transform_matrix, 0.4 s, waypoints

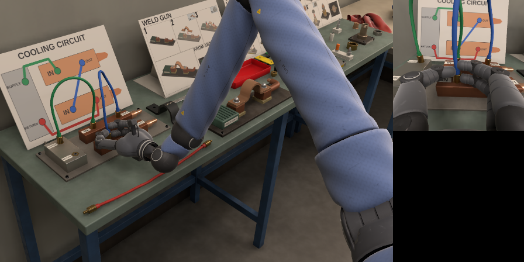R 728 -772 70, 78 -61 -15, -61 -79 -2, 4, tips 0 -17 159, 15 6 161, -15 14 160. Base. Camera 362 337 856, 7 -83 -56, -99 -11 5
matrix: 0.106 -0.615 0.782 0.728 -0.103 -0.789 -0.606 -0.772 0.989 -0.016 -0.147 0.070; gripper: 0.004; thumb: 0.000 -0.017 0.159; index: 0.015 0.006 0.161; middle: -0.015 0.014 0.160
base: 0.000 0.000 0.000

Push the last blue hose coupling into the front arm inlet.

matrix: 0.107 -0.614 0.782 0.729 -0.099 -0.789 -0.606 -0.771 0.989 -0.012 -0.146 0.070; gripper: 0.024; thumb: 0.000 -0.025 0.159; index: 0.015 0.024 0.160; middle: -0.015 0.024 0.160
